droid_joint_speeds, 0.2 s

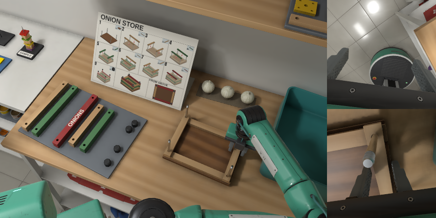R joints 96 118 -102 112 -95 84 43, 266 -668 45, -1 0 -100, -75 -66 0, 36. L joints 100 42 -90 88 97 -97 46, 646 251 211, 0 0 -100, 0 -100 0, 110. Torso joints 615. Base. Camera -114 -180 1060, 52 -25 -81, -40 -91 2

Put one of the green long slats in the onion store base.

[-0.03, 0.02, 0.31, 0.04, 0.12, 0.26, 0.00, 0.67, 0.00, 0.00, 0.00, 0.00, 0.00, 0.00, 0.00, 0.00, 0.000, 0.000, 0.000, 0.00]
